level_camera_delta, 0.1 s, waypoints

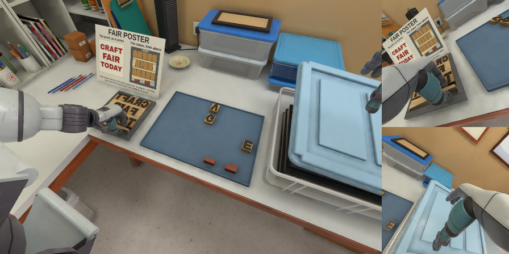R 421 266 320, 0 100 0, 50 0 87, 119, tips 21 -14 152, 30 130 154, 6 130 155. L -316 638 482, 4 100 8, -25 9 -96, 5, tips 22 -40 153, 24 -75 154, 9 -56 79. Camera 1465, 0 80 60, 100 0 0

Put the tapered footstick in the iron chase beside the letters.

R500500500500500500500t500500500i500500500m500500500 L501500500500500500536t500524500i496469498m500499510
